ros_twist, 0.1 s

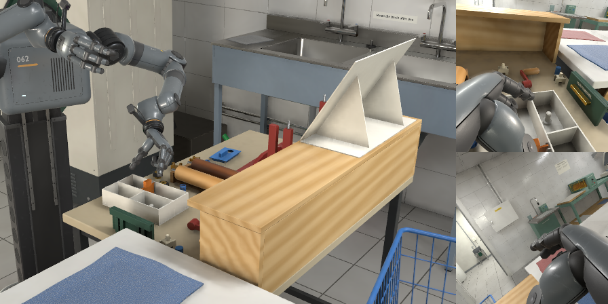R 533 42 489, 50 80 -33, 86 -49 14, 96, tips 17 -13 122, 29 106 123, 6 107 125, -18 107 121. L 426 191 102, 30 -61 -74, -91 -41 -3, 70, tips 17 13 122, 29 -103 124, 6 -44 75, -13 -40 66. Base. Camera 1942 -502 837, -78 50 -38, 53 85 2

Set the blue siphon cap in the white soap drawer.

right_twist: {linear: {x: 0.000, y: 0.000, z: 0.000}, angular: {x: 0.00, y: 0.00, z: 0.00}}
right_gripper: {position: 0.096}
right_thumb: {thumb_x: 0.000, thumb_y: 0.000, thumb_z: 0.000}
right_index: {index_x: 0.000, index_y: 0.000, index_z: 0.000}
right_middle: {middle_x: 0.000, middle_y: 0.000, middle_z: 0.000}
right_ring: {ring_x: 0.000, ring_y: 0.000, ring_z: 0.000}
left_twist: {linear: {x: 0.137, y: -0.028, z: 0.001}, angular: {x: 0.24, y: 0.11, z: 0.23}}
left_gripper: {position: 0.062}
left_thumb: {thumb_x: -0.004, thumb_y: -0.057, thumb_z: 0.015}
left_index: {index_x: -0.010, index_y: 0.050, index_z: 0.010}
left_middle: {middle_x: 0.000, middle_y: 0.000, middle_z: 0.000}
left_ring: {ring_x: 0.000, ring_y: 0.000, ring_z: 0.000}
cmd_vel: {linear: {x: 0.000, y: 0.000}, angular: {z: 0.00}}
